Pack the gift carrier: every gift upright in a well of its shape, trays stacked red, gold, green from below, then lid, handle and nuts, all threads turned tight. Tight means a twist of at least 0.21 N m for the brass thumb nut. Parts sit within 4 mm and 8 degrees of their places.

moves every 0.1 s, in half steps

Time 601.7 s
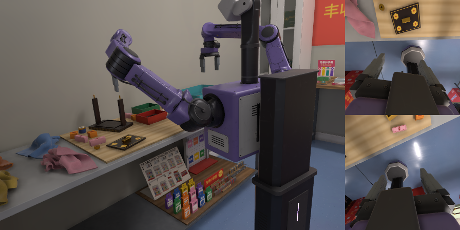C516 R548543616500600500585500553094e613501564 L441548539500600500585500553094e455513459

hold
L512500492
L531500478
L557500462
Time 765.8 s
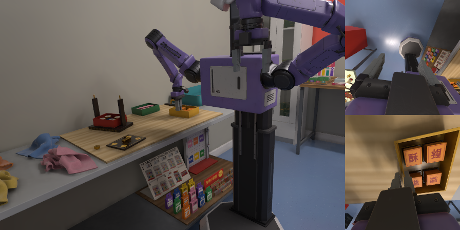C516 R499612665500600500562500579013e473494617 L559528461500600500431500572094e637501453

R500532500
hold
hold
hold
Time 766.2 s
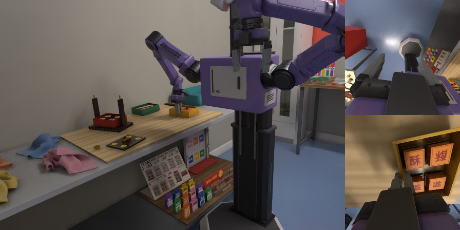C516 R499616665500600500562500579013e473495620 L559528461500600500431500572094e637501453

hold
R500500500500502500487
hold
hold
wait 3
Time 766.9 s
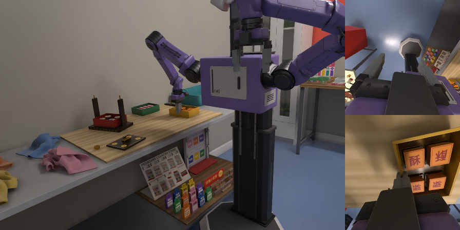C516 R499616665500600500562500578004e473495620 L559528461500600500431500572094e637501453

R497472499e496492474
R493442497500498500500e498480447
R477408493e500466408
R458386486502494499500e507462385
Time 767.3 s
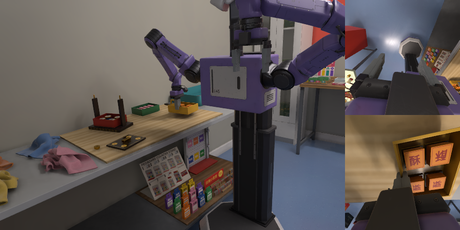C516 R497607664499600500562501579004e472493614 L559527461500600500431500572094e637501453

R438376479e512464371
R426374475500494500500e518470369
R420376474499494498500
R419378475500492500500
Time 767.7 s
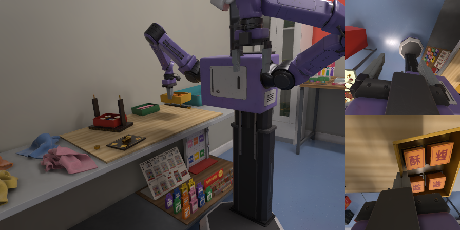C516 R485587660500600499559501581004e475487593 L559528461500600500431500572094e637501453

R418378473
R415380473500492500500e537490419
R406388469
R395400466502492499500
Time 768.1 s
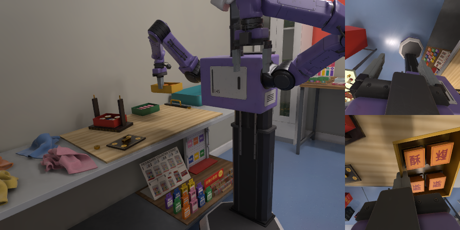C516 R471568655500600499556501583004e481485579 L559528461500600500431500572094e637501453

R381420463
R372440459500492500500e504504476
R363462457e491510489
R360480455501492502500e479516496
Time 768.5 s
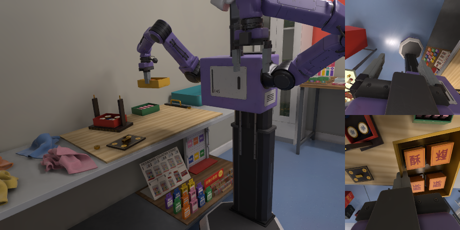C516 R450559649501600499553501584004e483485574 L559528461500600500431500572094e637501453

R357492454e474520504
R356496453501492502500e469522510
R356496453e466526517
R356496453501494502500e461528524
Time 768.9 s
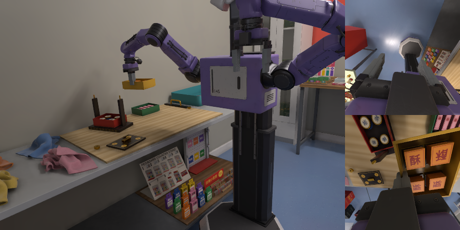C516 R427558641501600499550500586004e478489575 L559528461500600500431500572094e637501453

R356498453501494502500e458532531
R357498452501492502500e453536538
R361498454e450542545
R367498455501494502500
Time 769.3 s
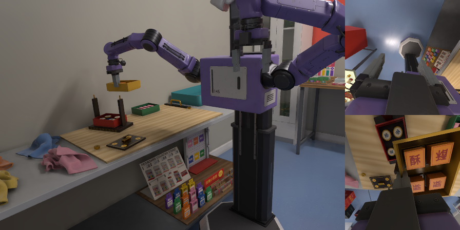C516 R404558633501600500547500588004e471495581 L559528461500600500431500572094e637501453

R385498463
R408498470499496503500
R442496482
hold
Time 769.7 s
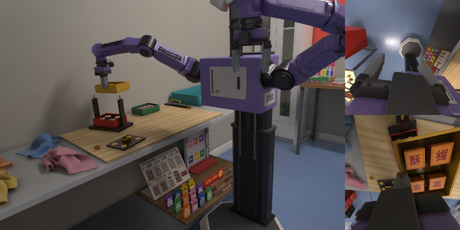C516 R390558629500600499546501589004e464501589 L558528461500600500431500572094e637501453

hold
hold
hold
hold
R482500490503500498500
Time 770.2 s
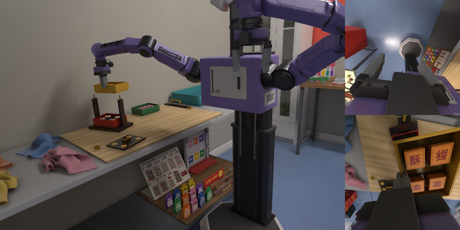C516 R389558628500600499546501589004e464502590 L559528461500600500431500572094e637501453

R462504481
R448520473
R448542473503498501500
R465574482
